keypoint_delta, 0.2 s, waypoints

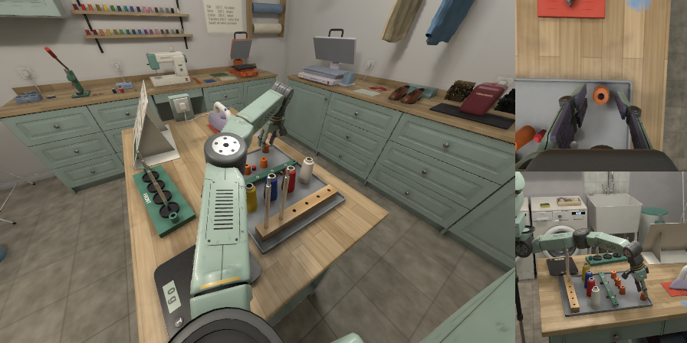R 42 417 711, -17 95 25, 83 0 56, 48. Base. Head -24 40. Camera 1355, 0 64 77, 100 0 0

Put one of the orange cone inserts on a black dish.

R500512500504500502496500497 B500500500 E501500
